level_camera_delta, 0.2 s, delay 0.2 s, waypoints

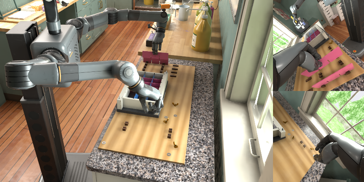R 60 659 866, -1 100 0, 100 1 8, 14, tips 17 32 124, 25 62 124, 6 62 125, -13 40 67. L 131 760 1634, -3 99 -11, 23 12 97, 0, tips 17 -39 122, 24 -52 124, 6 -52 124, -13 -40 60. Base. Camera 874, 0 55 84, 100 0 0

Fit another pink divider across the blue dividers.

R500500500500501500500t500500500i500500500m500500500r500500499 L489442450501500500500t505470484i499517492m500515491r500500498 B500500500
